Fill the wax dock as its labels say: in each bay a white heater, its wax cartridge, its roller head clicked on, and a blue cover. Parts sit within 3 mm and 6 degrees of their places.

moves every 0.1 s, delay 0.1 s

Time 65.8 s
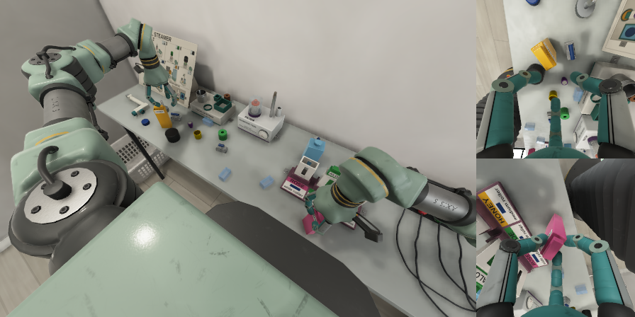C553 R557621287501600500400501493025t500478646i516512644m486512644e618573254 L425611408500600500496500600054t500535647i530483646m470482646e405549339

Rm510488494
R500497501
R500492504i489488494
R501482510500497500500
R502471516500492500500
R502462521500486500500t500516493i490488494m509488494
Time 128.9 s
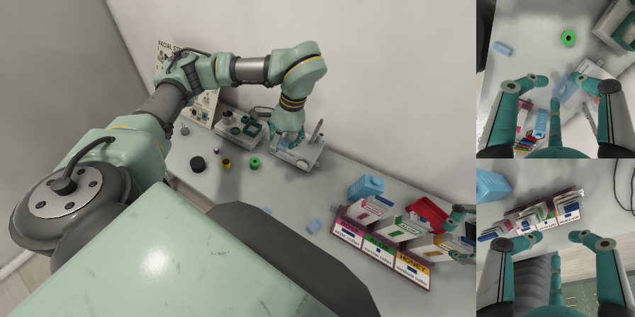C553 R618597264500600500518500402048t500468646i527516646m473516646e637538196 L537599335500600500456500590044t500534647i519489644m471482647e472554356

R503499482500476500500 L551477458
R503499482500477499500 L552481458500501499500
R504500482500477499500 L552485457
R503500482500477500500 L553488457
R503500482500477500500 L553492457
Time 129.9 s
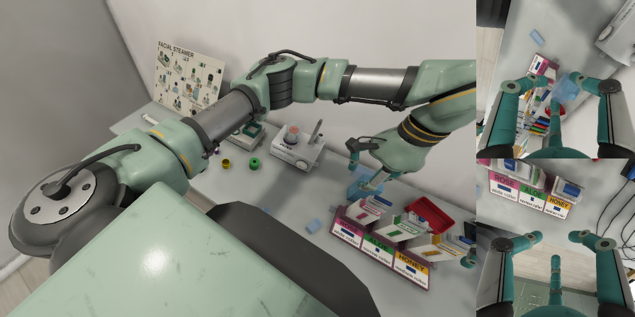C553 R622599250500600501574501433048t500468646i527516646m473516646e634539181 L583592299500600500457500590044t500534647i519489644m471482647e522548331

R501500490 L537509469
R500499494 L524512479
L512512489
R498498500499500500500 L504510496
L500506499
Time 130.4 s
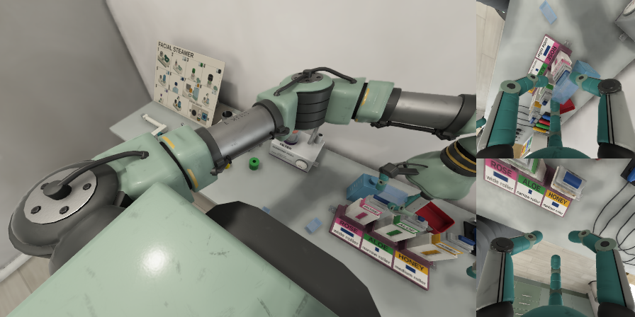C553 R622599248500600500577500436048t500468646i527516646m473516646e633540178 L594596290500600500457500590044t500534647i519489644m471482647e531550321

hold
hold
hold
hold
hold
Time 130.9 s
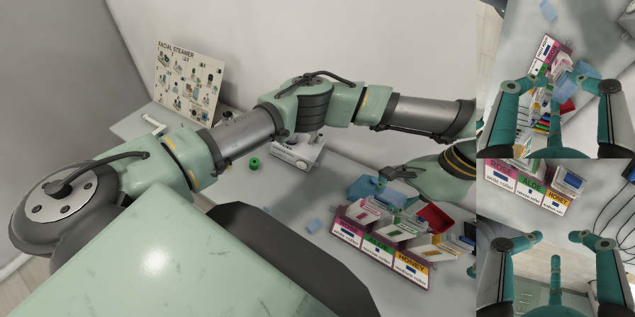C553 R622599248500600500577500436048t500468646i527516646m473516646e633540178 L594597290500600500457500590044t500534647i519489644m471482647e531551321

L497498500
R497498500 L495498501
hold
hold
hold
hold
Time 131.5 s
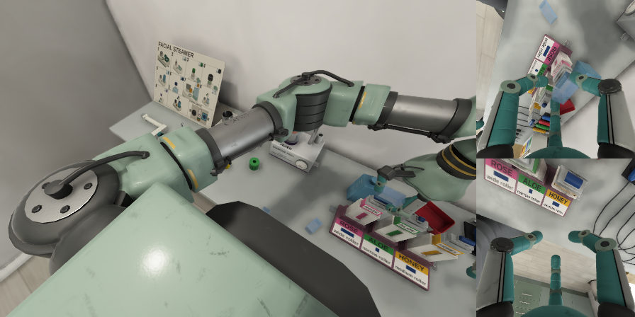C553 R622599248500600500577500436048t500468646i527516646m473516646e633540178 L593597290500600500457500590044t500534647i519489644m471482647e531551321

L499500499499499502500
L500502499498499503500
L500503499498499504500
L500503500498499504500
L499502500
L499502500
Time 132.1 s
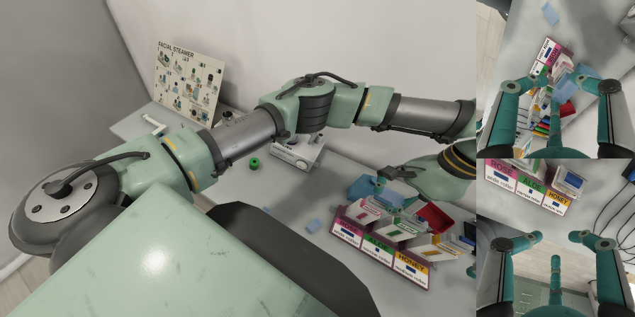C553 R622599248500600500577500436048t500468646i527516646m473516646e633540178 L594599290495600498456500590044t500534647i519489644m471482647e532551319

L498506500
L498510499
L498514499
L498515500
R499499500 L499516500t500490497i499500499m509512496
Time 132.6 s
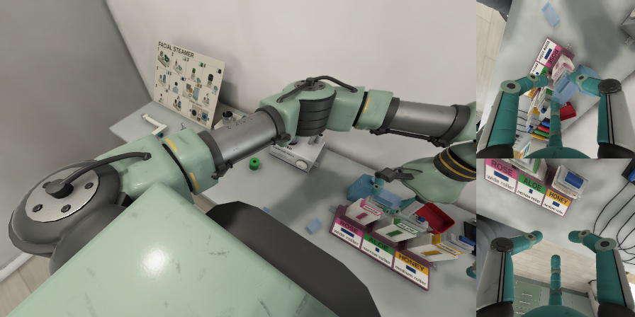C553 R622599248500600500577500436048t500468646i527516646m473516646e634540179 L594602290495600498456500590044t500534647i519489644m471482647e533553319

L499514500
L499511499t500489497i498501499m510512496
Lt500488497i497502499m510513496
Lt500485496i494503498m513516495
Lt500484495i494504497
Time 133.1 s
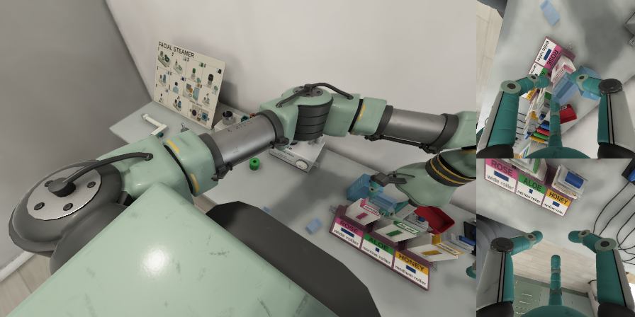C553 R622599248500600500577500436048t500468646i527516646m473516646e634540179 L594605290496600498455500590042t500535646i517490643m472482646e533555319

Li496502498
L498505500t500485496i501500500m511515496
L498504500t500493499i501499501m506507499
L498501500t500501500m500501500
L499500499t500502500i502499500m499500500
L499499499t500503500i503498500m498499500
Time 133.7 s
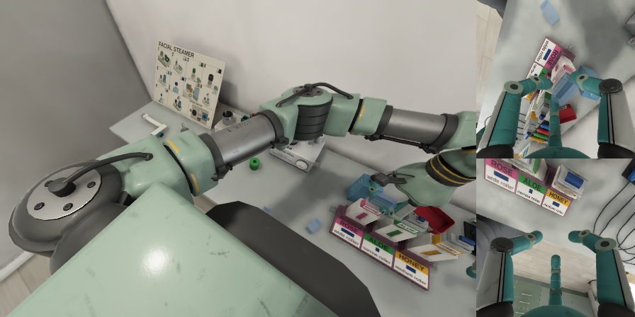C553 R622599248500600500577500436048t500468646i527516646m473516646e634540179 L594605290495600498455500590042t500536646i514492641m472481646e533555319

L498498499t500503500i504498500m497499500
Lt500507500i513493503m492497500
Lt500508500i517491504m494498500
L498498500t500504500i516491504m496499500
Lt500499500i511494502
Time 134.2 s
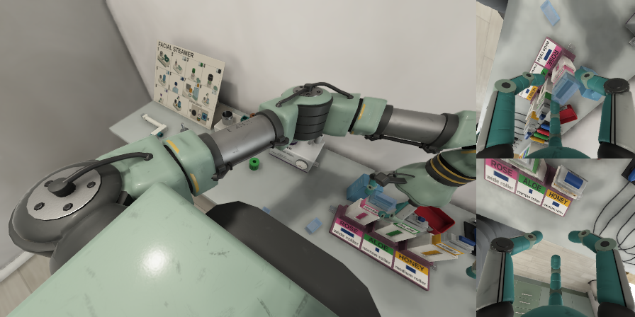C553 R622599248500600500577500436048t500468646i527516646m473516646e633540179 L594605290495600498456500590065t500544646i532482645m465478646e532555319

Li506496501m499501500
Li503498501m499500501
hold
hold
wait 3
R492501503 L498492499
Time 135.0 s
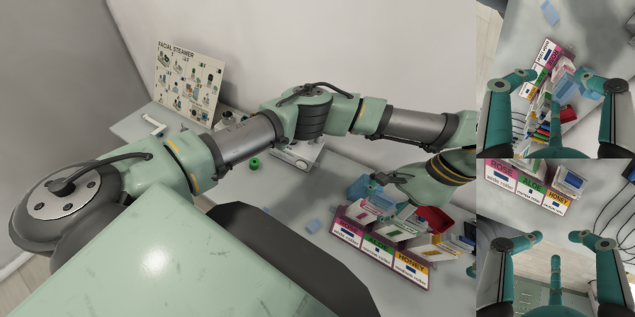C553 R622599248500600500577500436048t500468646i527516646m473516646e633540179 L594605290495600498456500590068t500542646i536479647m464479647e532555319

R484504507 L496485501
R469509514500499500500 L488477511500499499500
R457513520 L477475523500498499500
R446517525500498500500e508501549 L465476536501497499500
R440519528e507501558 L458479543501496499500t500496500i496502500m504503500
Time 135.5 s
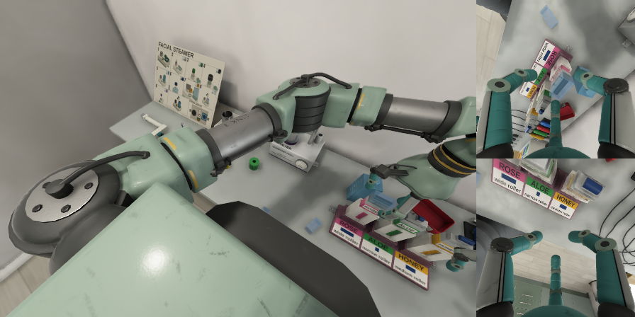C553 R612603253500600500577500437048t500468646i527516646m473516646e635540190 L589598295496600498454500589068t500542646i536479647m464479647e527550327

R437520528 L454483547501495499500t500490500
R437520527501499501500 L454485547500495499500t500495500i496502500m505503500
R438520527501498501500 L453486547501495499500t500495500i496503500m505503500
R438521527 L454486546501495499500t500497500i496503500m505503500
R438521528 L454487546501495499500t500499500i499501500m502501500
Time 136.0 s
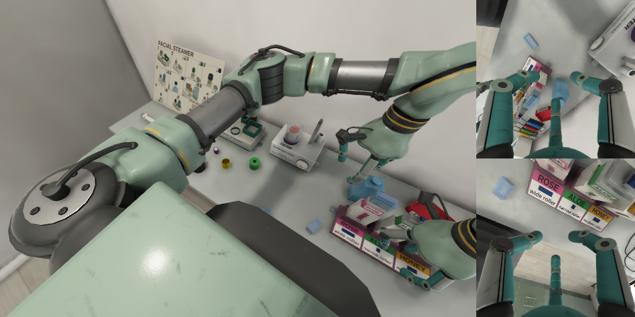C553 R587611264500600500579500439048t500468646i527516646m473516646e636543220 L572591314498600499448500586054t500534647i531482647m470482647e507547343

R437520528500499500500 L454488546501495499500t500494499i493503498m507504498
R438520528500498500500 L458489543501496499500t500499500i498501500m501501500
R438520528 L463490536501496499500t500495499i494503499m506504498
R438520528 L473492526t500502501i501499501m498499501
R438520528501499500500 L482494516
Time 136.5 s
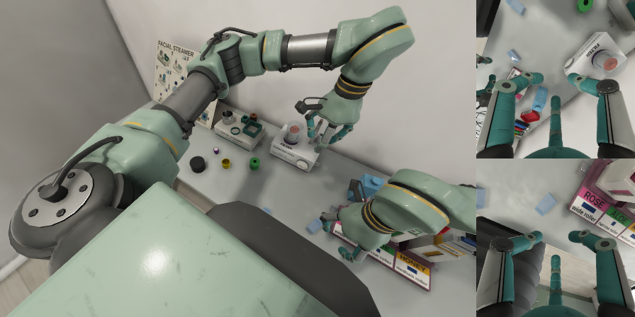C553 R561620277500600499580499440048t500468646i527516646m473516646e623553252 L555587332500600500443500582042t500529646i526485646m475486646e488544352

R438521527501498501500 L491496508m497498501
R439521527 Lt500501500
R441520526
R445518525501499500500
R453515520
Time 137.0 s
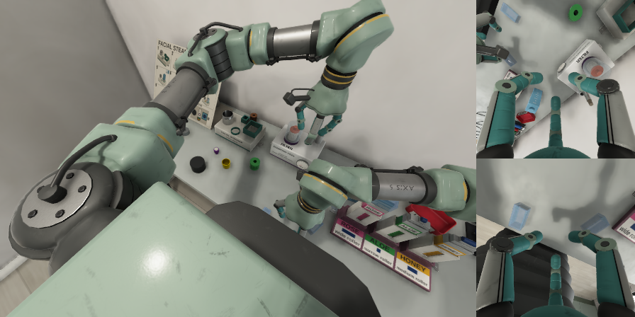C553 R534630290500600500581500442048t500468646i527516646m473516646e601562275 L552586335500600500442500582048t500532647i527484647m472484647e486543353

R464512515501499500500
R477507509
R487504505
hold
hold
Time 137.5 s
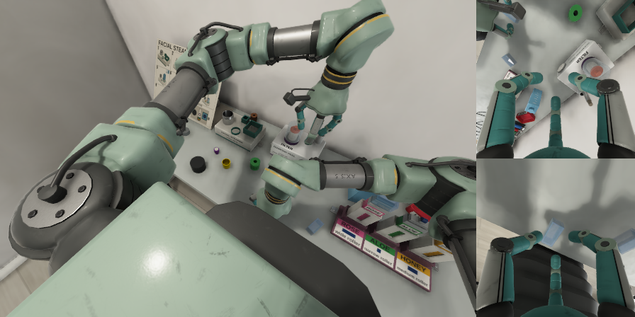C553 R524634295500600500582500443048t500468646i527516646m473516646e591565280 L552586335500600500442500582048t500532647i527484647m472484647e486543353

hold
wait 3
L501499498
R502499498
hold
L501499498
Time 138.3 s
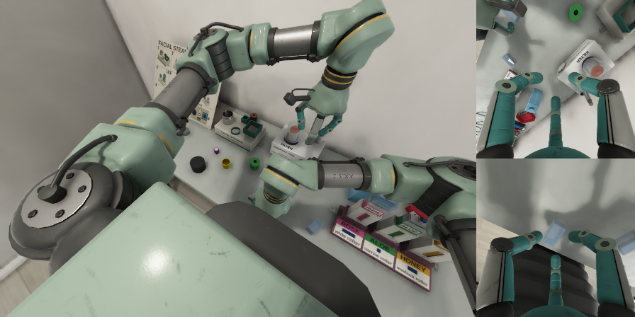C553 R524634295500600501582500443048t500468646i527516646m473516646e591565280 L552586335500600500442500582048t500532647i527484647m472484647e486543353

hold
hold
hold
R500504498
R500510498500499500500
R500516498
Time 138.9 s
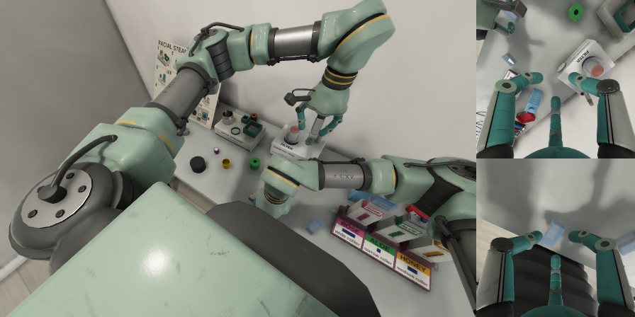C553 R524636295500600501582500443048t500468646i527516646m473516646e591566280 L552586335500600500442500582048t500532647i527484647m472484647e487543353

R500518498t500503500i497498500m503498500
R499515499t500511500i490494500m510494500
R499511499500500500500
R500506499t500508500i494496500m506496500
Rt500503498i495496497m506496497
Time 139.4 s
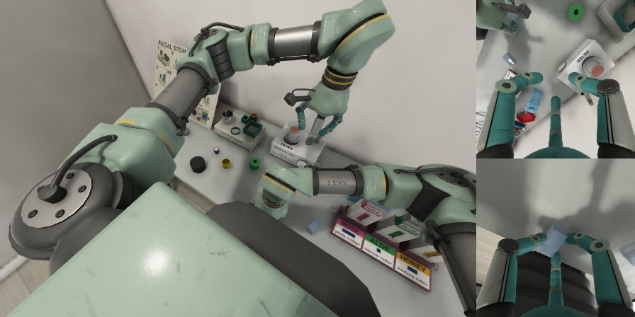C553 R524641295500600500582500443032t500475647i520513647m480513647e590570280 L552586335500600500442500582048t500532647i527484647m472484647e487543353

Rt500511494i486490491m515490491
Rt500519490i477485485m523485485
Ri479486487m520485487
Rt500522490i488485492m511485492
Ri496485495m504485495
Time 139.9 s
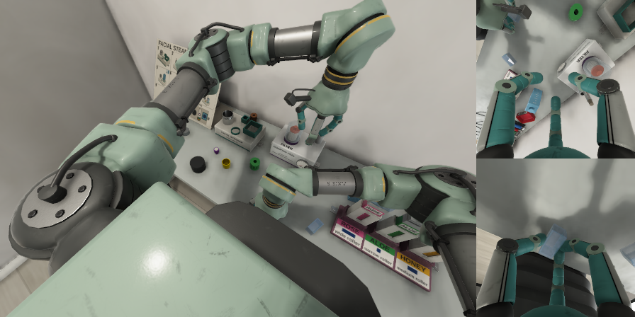C553 R524642295500600500582500443018t500476646i507511641m493511641e591570279 L552586335500600500442500582048t500532647i527484647m472484647e487543353

Rt500521490i496484495m503484495
R500496498 L497499500
R500489498i497483494m503483494 L493499503
R506477497500504500500 L486499508
R518465494500510500500t500521491i489487491m512487491 L479498513
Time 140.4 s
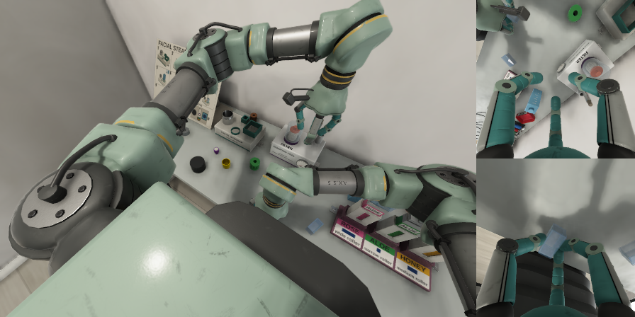C553 R524639295500600500582500443018t500475646i508510642m493510642e591568280 L550586336500600500442500582048t500532647i527484647m472484647e484543353

R532457491500516500500 L478498515
R543454488500521501500 L481498512
R549454486501523501500e548477467 L488499507
R552455485500524501500m508487491e548479462 L495499502500500500500
R552456485500524500500
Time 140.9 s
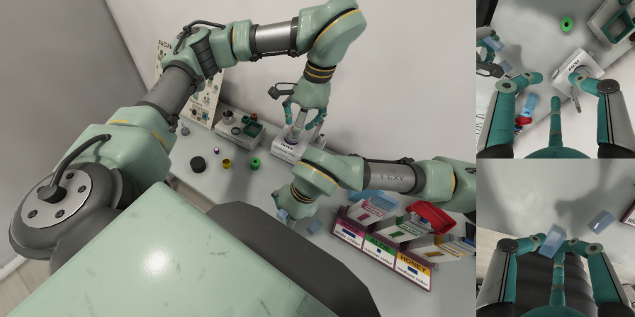C553 R541621290499600501562502422017t500475646i506510641m495511641e608558269 L543586342500600500442500582048t500532647i527484647m472484647e477543355

R553457485500525500500
R553459485500525500500
R554460485500525500500
R556463484500524500500i491487491m508486493
R557466484501524499500
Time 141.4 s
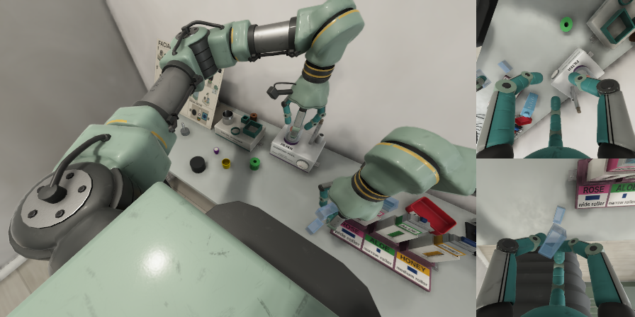C553 R566602284499600502527502404017t500475646i506510641m494510641e625548249 L543586342500600500442500582048t500532647i527484647m472484647e476543355

R559470483501524499500
R560473483500525499500
R562477483500525500500
R563482483500524500500
R564487483501524500500
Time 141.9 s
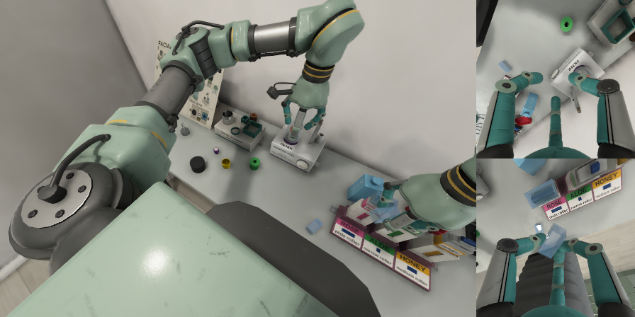C553 R590593277500600503494503400017t500475646i506510641m494510641e635541223 L543586342500600500442500582048t500532647i527484647m472484647e476543355

R565492483501524499500t500522490i492486492m507486492
R565496482501525499500
R565499482500524499500
R562502483500524499500
R558505485500522499500
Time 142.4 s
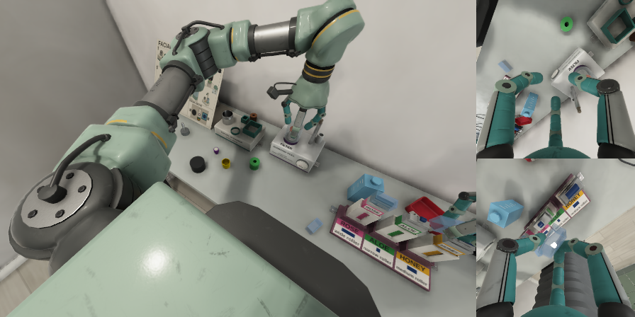C553 R620592270501600504457504410017t500475646i506510641m494510641e637542201 L543586342500600500442500582048t500532647i527484647m472484647e476543356

R547508487500519499500
R532512491500513499500 L498499500
R517513495500508499500m506485492
R506510498
R501506499
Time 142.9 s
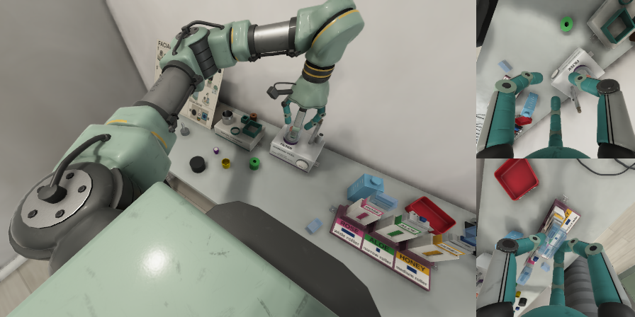C553 R632597267502600503443504418017t500475646i506510641m494510641e637544195 L543586342500600500442500582048t500532647i527484647m472484647e476543356

Ri490488491m510488491
hold
hold
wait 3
R497498501 L497499500
hold
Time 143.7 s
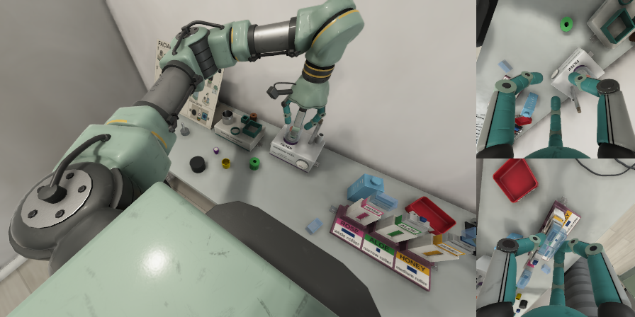C553 R632598266502600503443504418017t500475646i506511641m494511641e637545194 L543586342500600500442500582048t500532647i527484647m472484647e476543356

R497498501
L498499500
hold
hold
R497501500503499499500
R497505500504498499500
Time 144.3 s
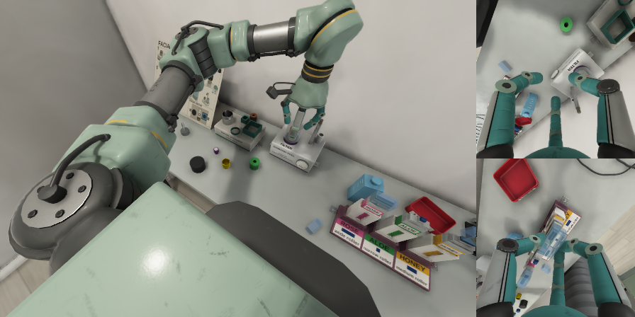C553 R631598267503600504443505418017t500475646i506511641m494511641e637545194 L543586342500600500442500582048t500532647i527484647m472484647e476543356

R497509500504498499500
R497512500
R498513500
R498513500
R499513500
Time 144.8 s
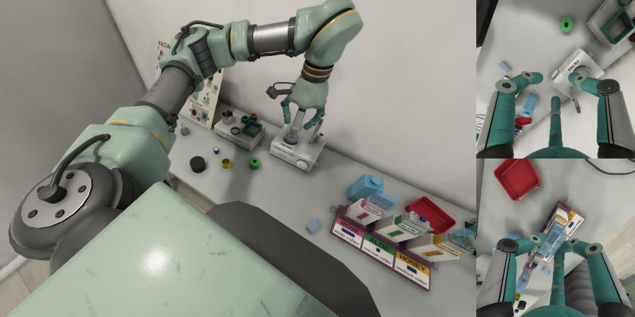C553 R631603267503600508445508417017t500475646i506511641m494510641e637548193 L543586342500600500442500582048t500532647i527484647m472484647e476543356

R498512499
R499509499
hold
hold
hold
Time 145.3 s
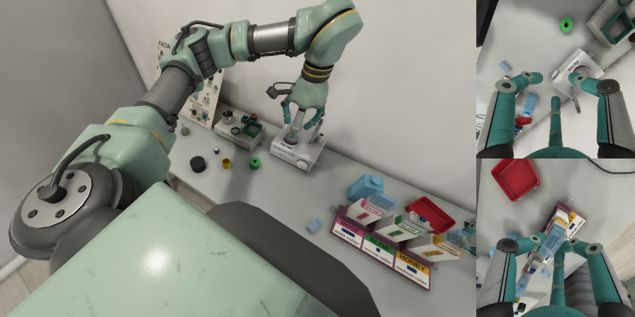C553 R631605267504600508445509417016t500475646i506511641m495511640e637549193 L543586342500600500442500582048t500532647i527484647m472484647e476543356

R498502500t500519492i492491494m508491494 L501503495
R498500500t500510496i502497500m498498500 L503509489
R498499499t500499500i514504505m486505505 L508519477
R499497499t500495501i518507506m481507506 L511527466
R498493499t500494501i520507506m480507506 L514535457e526535493
R500486497t500495501i515502503m486501503 L516538452
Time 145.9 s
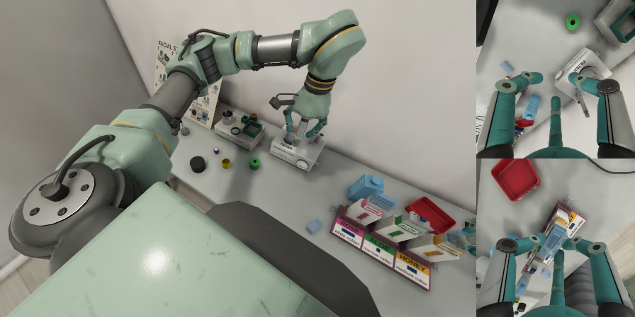C553 R631605267503600508445508417039t500471647i521516646m479517646e637549192 L546595332500600500442500582048t500532647i527484647m472484647e481550354

R505480488498500501500t500498500i505499500m494499500 L516541450
R512479478496500502500m499498500 L516541449
R518484469494500502500t500501500 L516542449
R519491468494500502500i499499500m501499500 L517541449e533531480
R516497473 L517541450e533528478
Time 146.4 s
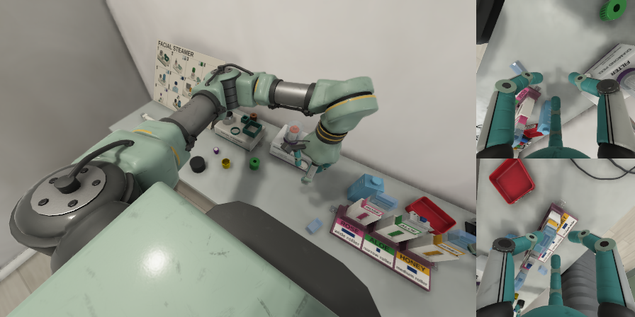C553 R636598258501600502445502417045t500470647i527516646m473515647e636545187 L554613311500600500442500582048t500532647i527484647m472484647e496566348

R510499481498500501500 L517541451e533523477
R504499490 L516540452e532523475
L515538455e529522475
R499498499 L512531461
L509525469
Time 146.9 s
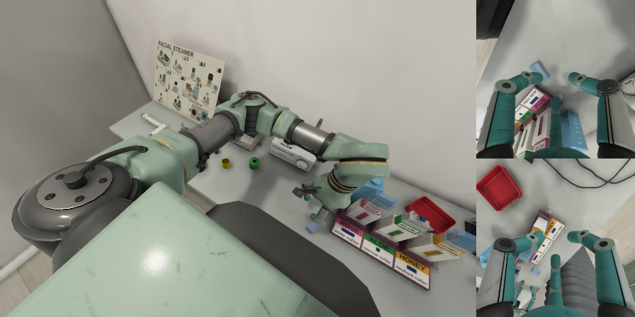C553 R639599254500600501445500417044t500470647i526515647m474515647e635545183 L560628293500600500442500582048t500532647i527484647m472484647e508575338

L506516480e513506488
L503509488
hold
hold
hold
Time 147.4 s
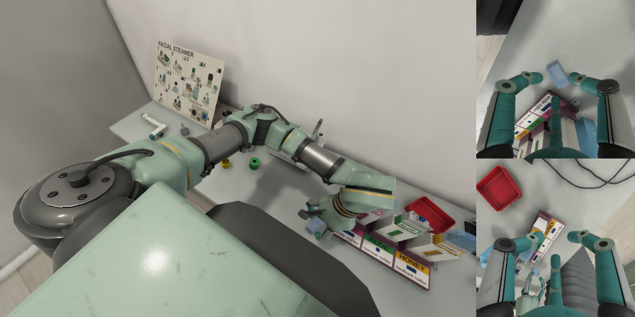C553 R639599254500600501445500417044t500470647i526515647m474515647e635545183 L563634286500600500442500582048t500532647i527484647m472484647e512577334

L498504500
L498510500
L498516500
L498518499t500495500i497502500m504502500
L498516499t500488500i490506500m511506500
L498511500t500488500i490506500m511506500
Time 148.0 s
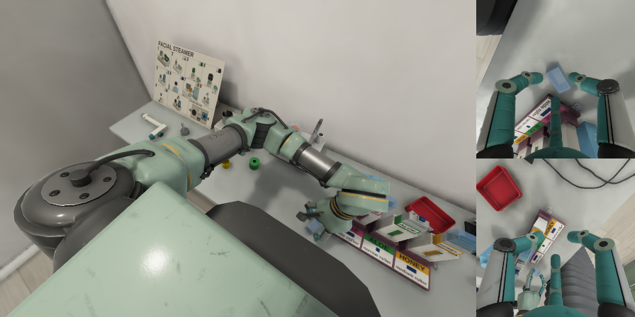C553 R639599254500600501445500417044t500470647i526515647m474515647e635545183 L563640286500600500442500582044t500529647i526485647m474485647e511581333

L499505500t500497499i497502499m504502499
Lt500491495i490507494m510507494
Lt500484491i481513488m519513488
L499501500t500479490i477515486m522515486
Lt500480490i483514489m517515488
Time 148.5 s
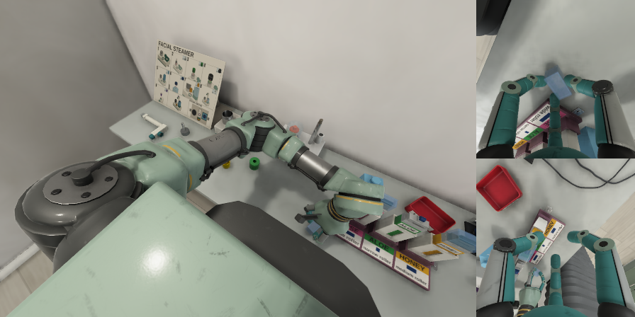C553 R639599254500600501445500417044t500470647i526515647m474515647e635545183 L563642286500600500442500582023t500524646i512488643m488488643e511582333

Lt500478490m511514492
Lt500479490i491513492m510514492
hold
L498496499
L498489499
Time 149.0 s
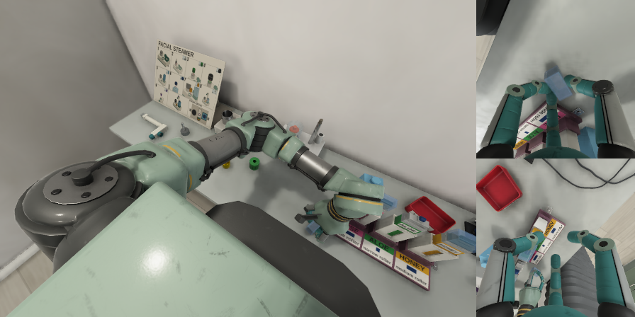C553 R639599254500600501445500417044t500470647i526515647m474515647e635545183 L563642286500600500442500582018t500524646i507488641m494488641e511582333

L499478499500503500500
L499467500500510500500
L500460500501516500500
L500457501501521500500
L502456503501523501500
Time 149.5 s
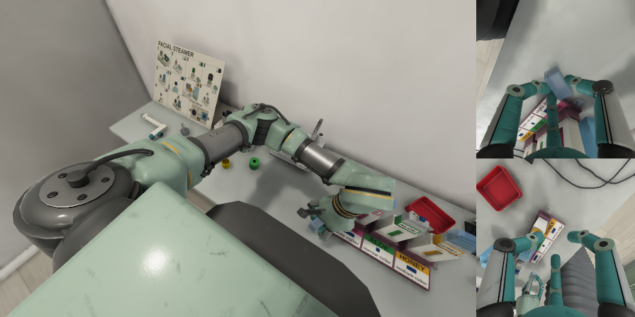C553 R639599254500600501445500417044t500470647i526515647m474515647e635545183 L563630286500600501455499589018t500524646i507488641m494488641e513572335

L504456505501524501500
L508458508502524501500
L511459511502524500500
L514461514502524500500
L516463516501524500500
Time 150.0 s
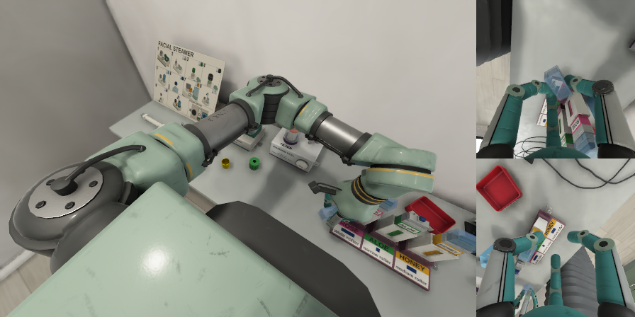C553 R639599254500600501445500417044t500470647i526515647m474515647e635545183 L566614289500600503485497599018t500524646i507488641m494488641e516554337

L518466518501524500500
L520469520502524500500
L522471522502524500500
L524473523502524499500
L525475524502524499500
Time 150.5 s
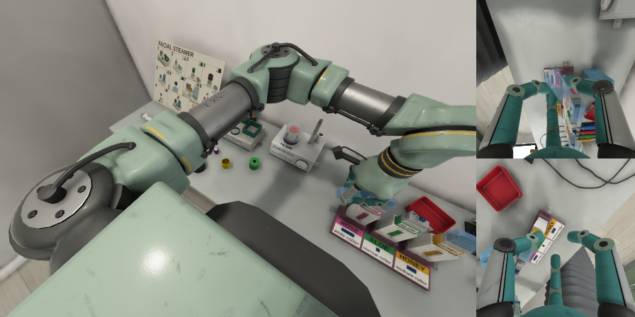C553 R639599254500600501445500417044t500470647i526515647m474515647e635545183 L577599299501600505524495597018t500524646i507488641m494488641e518540335

L525478525502524499500
L524481525502523499500
L522483523501521499500
L519485519501517499500
L515488515501511499500
